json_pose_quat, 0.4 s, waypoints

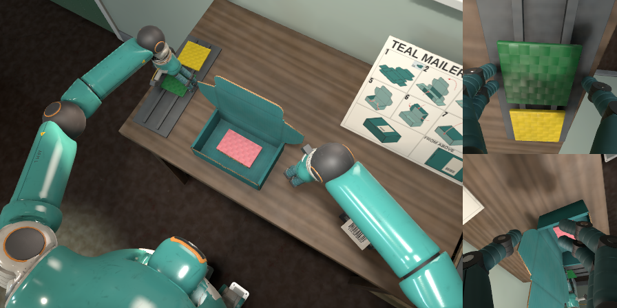R 487 -122 213, 20 18 -96, -90 42 -11, 45, tips 0 -31 145, 12 31 146, -12 30 147. L 595 375 30, 9 -1 -100, -4 100 -2, 104, tips 0 62 146, 12 -60 147, -12 -60 147. Base. Camera 228 -149 1042, 22 23 -95, 51 -85 -8
{"right": {"position": [0.487, -0.122, 0.213], "rotation": [0.135, -0.537, 0.832, 0.023], "gripper": 0.045, "thumb": [0.000, -0.031, 0.145], "index": [0.012, 0.031, 0.146], "middle": [-0.012, 0.030, 0.147]}, "left": {"position": [0.595, 0.375, 0.030], "rotation": [0.044, -0.021, 0.999, -0.008], "gripper": 0.104, "thumb": [0.000, 0.062, 0.146], "index": [0.012, -0.060, 0.147], "middle": [-0.012, -0.060, 0.147]}, "base": [0.000, 0.000, 0.000]}

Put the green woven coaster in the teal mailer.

{"left": {"position": [0.596, 0.375, 0.026], "rotation": [0.045, -0.019, 0.999, -0.008], "gripper": 0.079, "thumb": [0.000, 0.049, 0.146], "index": [0.012, -0.047, 0.147], "middle": [-0.012, -0.048, 0.147]}}
